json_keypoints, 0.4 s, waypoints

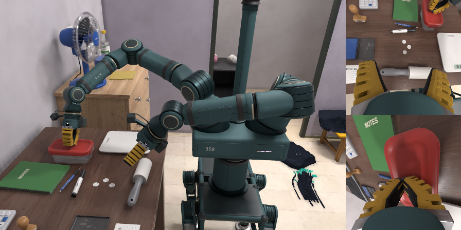R 208 -680 82, 49 -3 -87, -87 4 -49, 0. L 380 -381 177, -11 -63 -77, -99 17 0, 80. Camera 1094 -214 691, -88 -5 -46, -6 100 1
{"right": {"points": [149.4, -676.3, 186.1, 217.0, -680.7, 86.6, 199.6, -679.8, 76.7]}, "left": {"points": [392.7, -305.2, 269.2, 330.1, -372.7, 177.3, 429.1, -389.9, 177.4]}}

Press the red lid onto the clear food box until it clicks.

{"right": {"points": [148.2, -676.8, 222.6, 216.4, -680.9, 123.4, 199.1, -680.0, 113.5]}, "left": {"points": [392.8, -305.9, 269.3, 330.4, -373.4, 177.4, 428.9, -390.5, 177.5]}}
